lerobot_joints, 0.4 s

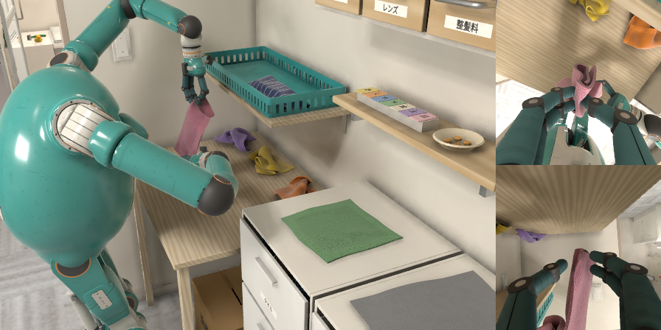R joints 56 48 -71 112 112 -19 -144, 356 73 151, 0 94 -34, -100 0 1, 32, tips 0 -25 145, 12 24 146, -12 25 146. L joints 124 62 -96 112 -63 78 1, 392 126 330, 2 0 -100, 38 -93 1, 3, tips 0 10 144, 12 -11 146, -12 -9 146. Torso joints 484. Base. Camera -68 -1414 868, 34 83 -43, 92 -39 -3
{"right_j1.pos": 56.4, "right_j2.pos": 48.2, "right_j3.pos": -70.9, "right_j4.pos": 111.6, "right_j5.pos": 111.6, "right_j6.pos": -19.2, "right_j7.pos": -144.0, "right_grip.pos": 25, "right_thumb_x.pos": 0.0, "right_thumb_y.pos": -24.5, "right_thumb_z.pos": 144.7, "right_index_x.pos": 11.5, "right_index_y.pos": 24.3, "right_index_z.pos": 146.0, "right_middle_x.pos": -11.5, "right_middle_y.pos": 24.7, "right_middle_z.pos": 146.2, "left_j1.pos": 123.7, "left_j2.pos": 62.4, "left_j3.pos": -96.2, "left_j4.pos": 112.2, "left_j5.pos": -63.0, "left_j6.pos": 78.2, "left_j7.pos": 1.2, "left_grip.pos": 2, "left_thumb_x.pos": 0.0, "left_thumb_y.pos": 9.8, "left_thumb_z.pos": 143.6, "left_index_x.pos": 11.5, "left_index_y.pos": -10.6, "left_index_z.pos": 146.1, "left_middle_x.pos": -11.5, "left_middle_y.pos": -9.5, "left_middle_z.pos": 146.0, "t1.pos": 484.2, "forward.pos": 0.0, "left.pos": 0.0, "turn_left.pos": 0.0}

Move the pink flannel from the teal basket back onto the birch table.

{"right_j1.pos": 59.5, "right_j2.pos": 45.9, "right_j3.pos": -74.9, "right_j4.pos": 110.8, "right_j5.pos": 106.6, "right_j6.pos": -15.6, "right_j7.pos": -137.9, "right_grip.pos": 16, "right_thumb_x.pos": 0.0, "right_thumb_y.pos": -15.3, "right_thumb_z.pos": 143.8, "right_index_x.pos": 11.5, "right_index_y.pos": 16.7, "right_index_z.pos": 145.2, "right_middle_x.pos": -11.5, "right_middle_y.pos": 16.5, "right_middle_z.pos": 145.3, "left_j1.pos": 123.7, "left_j2.pos": 62.4, "left_j3.pos": -96.2, "left_j4.pos": 112.1, "left_j5.pos": -63.0, "left_j6.pos": 78.2, "left_j7.pos": 1.1, "left_grip.pos": 0, "left_thumb_x.pos": 0.0, "left_thumb_y.pos": -1.1, "left_thumb_z.pos": 138.7, "left_index_x.pos": 11.5, "left_index_y.pos": 0.7, "left_index_z.pos": 141.7, "left_middle_x.pos": -11.5, "left_middle_y.pos": 1.0, "left_middle_z.pos": 141.5, "t1.pos": 484.3, "forward.pos": -0.2, "left.pos": -0.1, "turn_left.pos": 0.0}
